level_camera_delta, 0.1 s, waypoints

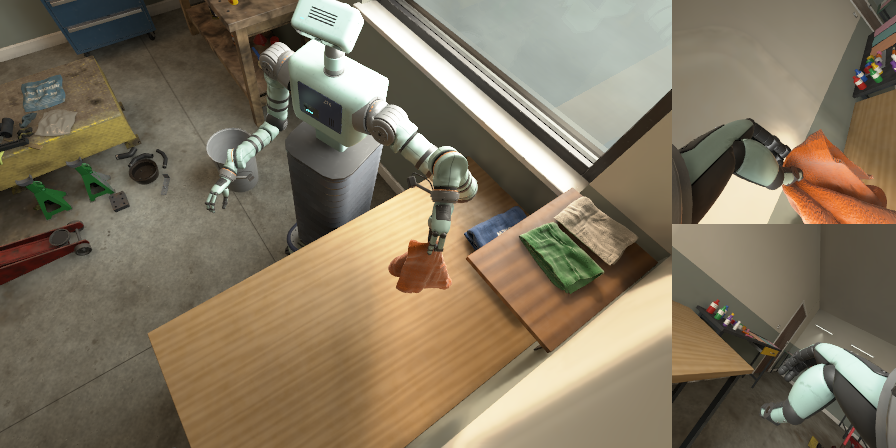R -415 1168 705, -14 78 -61, -50 -59 -64, 42, tips 13 12 105, 18 67 105, 4 67 105. L 258 795 376, -2 93 -36, 7 36 93, 6, tips 14 -26 105, 18 -51 108, 4 -37 97. Base. Camera 1342, 2 88 48, 100 -3 0

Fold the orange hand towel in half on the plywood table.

R500500501500499500501t500499499i500500500m500500500 L484503504497496501497t498497499i500497500m500501500 B500500500
